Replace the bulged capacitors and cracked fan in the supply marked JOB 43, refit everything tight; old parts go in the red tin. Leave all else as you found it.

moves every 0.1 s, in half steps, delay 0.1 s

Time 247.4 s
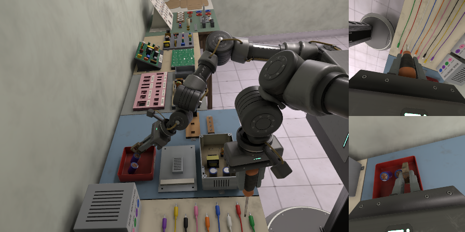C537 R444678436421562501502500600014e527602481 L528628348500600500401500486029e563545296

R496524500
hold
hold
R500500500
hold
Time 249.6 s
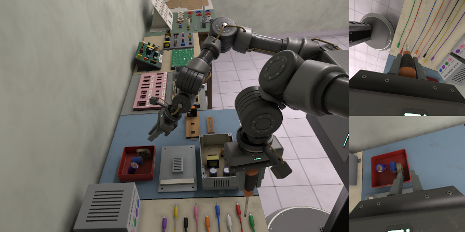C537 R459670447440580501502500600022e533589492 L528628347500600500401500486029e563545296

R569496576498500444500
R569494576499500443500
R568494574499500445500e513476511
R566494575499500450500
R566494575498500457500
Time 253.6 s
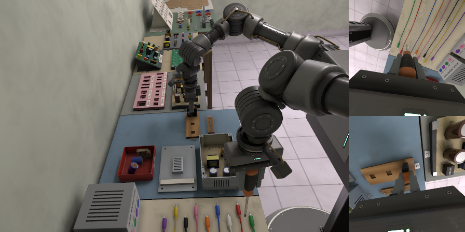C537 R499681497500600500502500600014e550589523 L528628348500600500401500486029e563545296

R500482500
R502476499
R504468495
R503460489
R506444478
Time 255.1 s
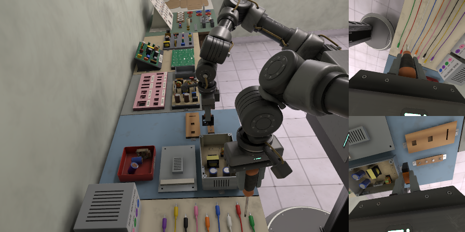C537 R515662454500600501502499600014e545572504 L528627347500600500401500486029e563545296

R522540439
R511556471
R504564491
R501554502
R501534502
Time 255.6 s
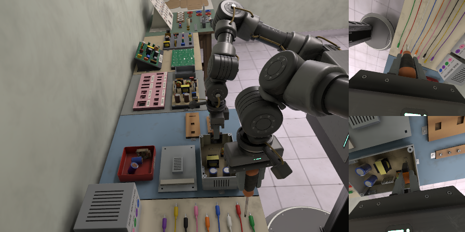C537 R520675440500600500502500600014e536581494 L528628348500600500401500486029e563545296

R500514500
hold
hold
hold
R500504500
R500510500
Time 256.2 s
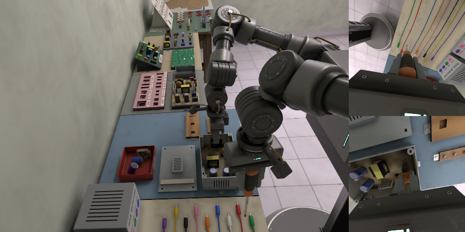C537 R520678440500600500502500600014e536582493 L528628348500600500401500486029e563545296

R500516500
R501518502
R500520500
R500526500
R500528500
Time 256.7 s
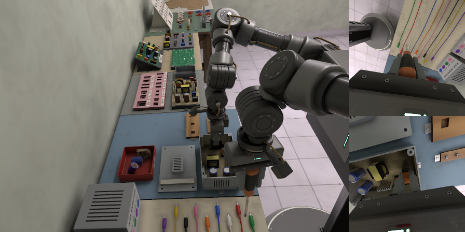C537 R520681440500600500502500600014e535585493 L528627347500600500401500486029e563545296

R501532502
hold
R501534502
hold
hold
R501524502e496508498
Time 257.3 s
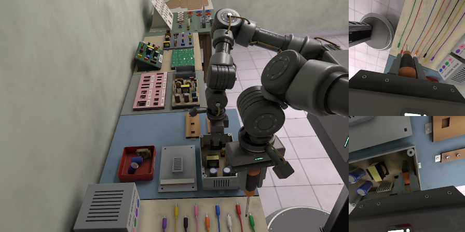C537 R520681440499600500502500600014e535585493 L529627347500600500401500486029e563545296

R501516502
R502506499
R502500499
R502498499
hold
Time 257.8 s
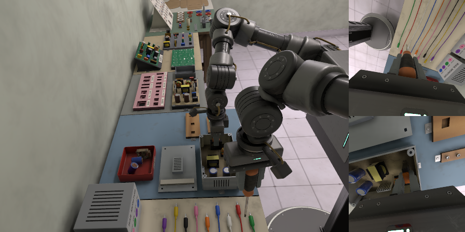C537 R520681440500600500502500600014e535584493 L528628348500600500401500486029e563545296

hold
R502498499500500500513
hold
hold
R500498500499500498500
hold
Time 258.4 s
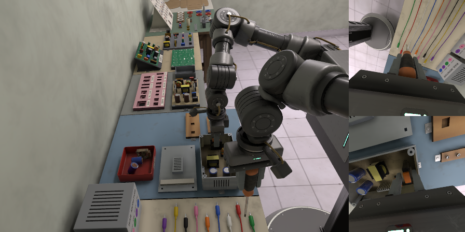C537 R520680440500600500502500600027e535584493 L528627347500600500401500486029e563545296

hold
hold
R501494502
R501486502
R500476500
R498470497
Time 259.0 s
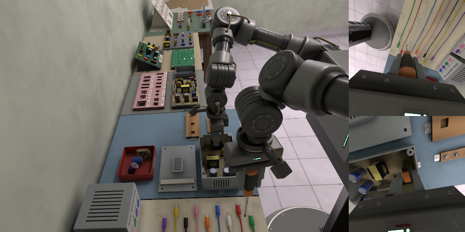C537 R520678440500600500502500600027e536582494 L528627347500600500401500486029e563545296

R488466486
R471468470
R448480449
R427492429
R418500421e478506397
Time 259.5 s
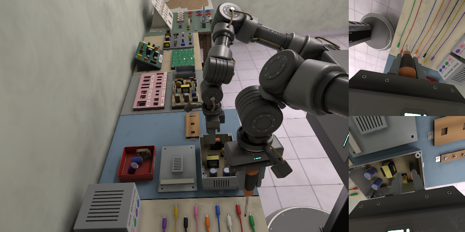C537 R512671432500600500502500600027e534579483 L528627348500600500401500486029e563545296

R416502417
R416500417
R418500421
R419504424
R427512429
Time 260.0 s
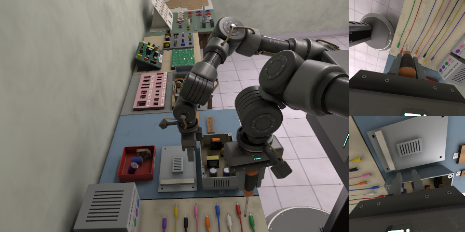C537 R491671411501600500502500600027e531585452 L528627348500600500401500486029e563545296

R447524447
R469532470
R487524489
hold
hold
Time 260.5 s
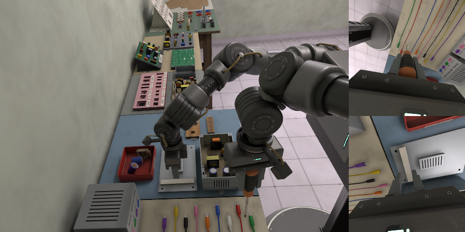C537 R481677401501600500502500600027e532593437 L528628347500600500401500486029e563545296

R500500500501500502500
hold
hold
hold
hold
hold
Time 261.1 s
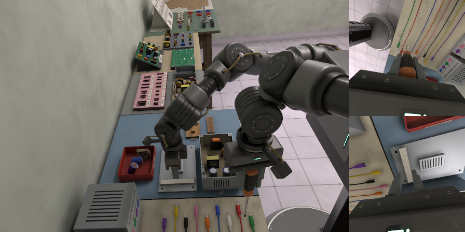C537 R481677401500600500502500600027e532593437 L528628348500600500401500486029e563545296

R501510502500500500507
R499522503
R499534503500498500500
R498542501
R500538500
R500532500
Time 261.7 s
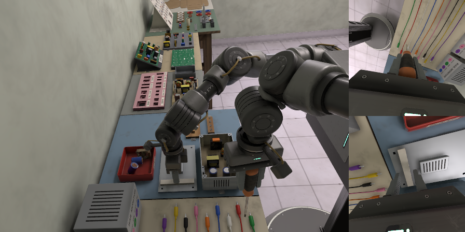C537 R481684401500600500501500600034e531598437 L528628347500600500401500486029e563545296

R500524500
R501522502
R500512500
hold
hold
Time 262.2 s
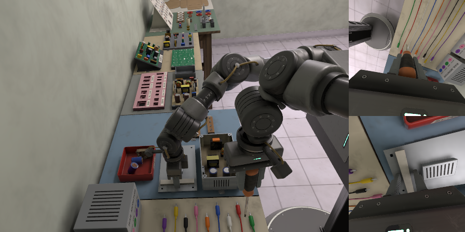C537 R481690402500600500501500600034e530601437 L528628347500600500401500486029e563545296

hold
R501500502500500500466
hold
hold
hold
hold
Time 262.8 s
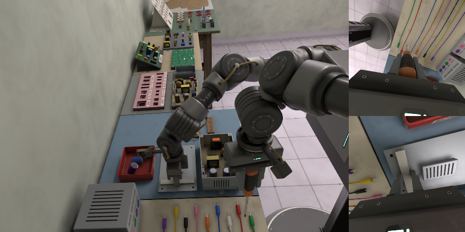C537 R481690402500600500501500600019e530601437 L528628347500600500401500486029e563545296

hold
R500498500
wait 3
R500494500
R500488500
R500482500
R502476499
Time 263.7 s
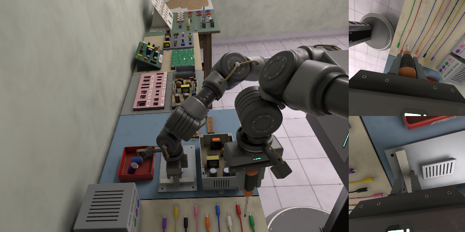C537 R481688402500600500501500600019e530600437 L528628347500600500401500486029e563545296

R502468499
R501458502
R501438502
R508424502
R540442502499500503500
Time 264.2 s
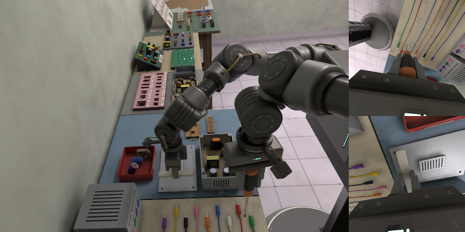C537 R481674402500600500501500600019e532591438 L528628347500600500401500486029e563545296

R574472504
R593490505500500504500e497460580
R600498505499502505500e500468569
R601500504499502505500
R601502504500502504500
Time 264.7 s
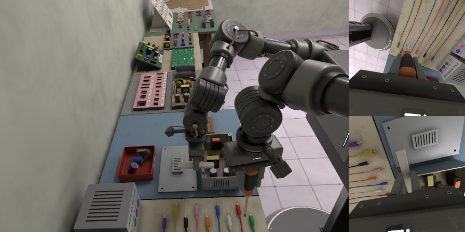C537 R501671403495600500502500600019e532582454 L528628348500600500401500486029e563545296

R590508504500500504500
R574514504502500503500
R543512503
hold
hold
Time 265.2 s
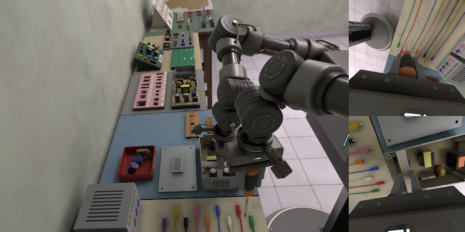C537 R519672404491600501502500600019e532580460 L528628347500600500401500486029e563545296

hold
R500508500498500501500
R502514499
R500514500
R500510500
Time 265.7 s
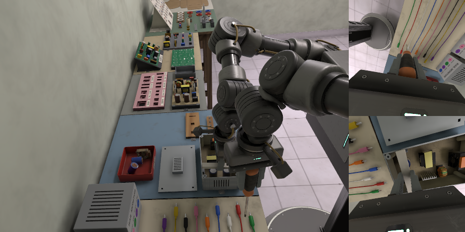C537 R519675404491600500502500600019e531582460 L528628348500600500401500486029e563545296

R504506500
R507504500
hold
R503502501
R503506501500500493500
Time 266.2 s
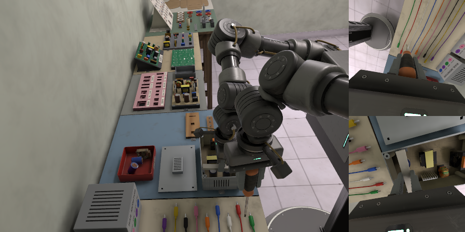C537 R519676404491600500502500600019e531583460 L528628347500600500401500486029e563545296

R502508499500500488500
R500510500500500488500
R500508500499500491500
R500506500499500494500
hold
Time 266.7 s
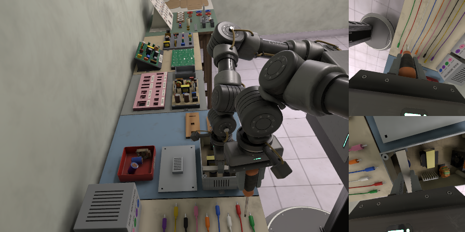C537 R519677403500600500502500600019e530585460 L528628347500600500401500486029e563545296

hold
R498502501500500500533
hold
hold
hold
hold
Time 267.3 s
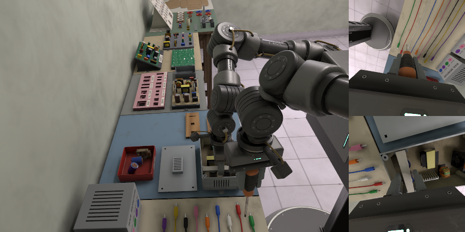C537 R519678404500600500502500600047e530586460 L528628347500600500401500486029e563545296

hold
hold
hold
R501494502
R501486502
R500480500
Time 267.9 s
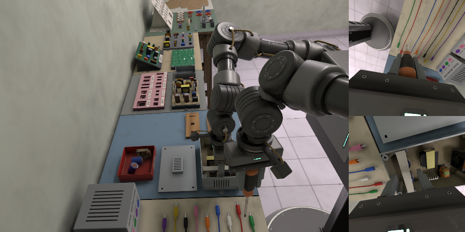C537 R519676404500600500502500600052e530585460 L528628347500600500401500486029e563545296

R498476501500504500500
R483476507500520500500
R465482515500538500500
R455490521500554500500
R451498523500564500500e501496506
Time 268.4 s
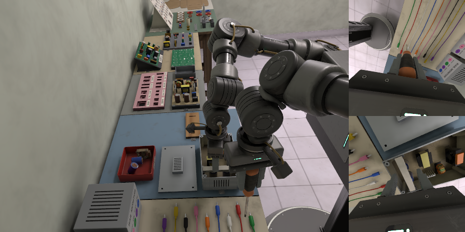C537 R513672406500600500526500596052e531583463 L528628347500600500401500486029e563545296

R449500524500566500500e503490501
R448498523500566500500e500498500
R451500523500566500500
R451502523500566500500
R449500524501566502500e500502496
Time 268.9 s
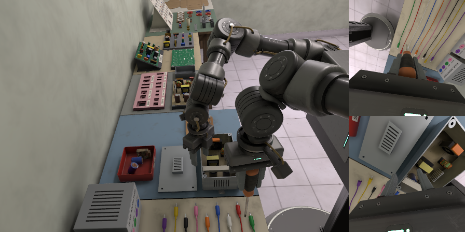C537 R500672412500600500577500564052e530584464 L528628347500600500401500486029e563545296

R449500524501566502500e501496490
R450498522501566502500e497508490
R450500522500564500500
R453510522500558500500
R456520523500548500500e496516484
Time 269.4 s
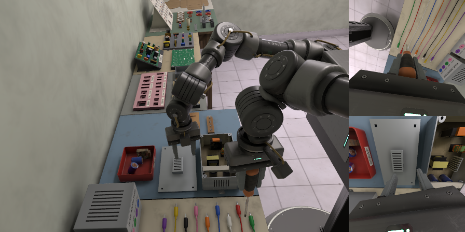C537 R487672418500600500599500511052e529588461 L528628347500600500401500486029e563545296

R466530517500528500500e497514483
R476532511e496520489
R489524504
hold
hold
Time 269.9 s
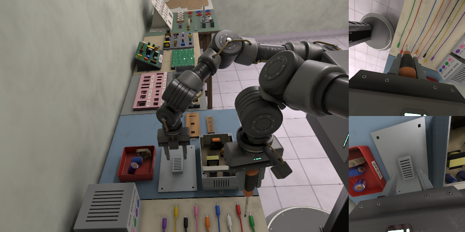C537 R481678421500600500600500498052e528591458 L528628347500600500401500486029e563545296

hold
hold
R500500500
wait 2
R501512502
R501526502
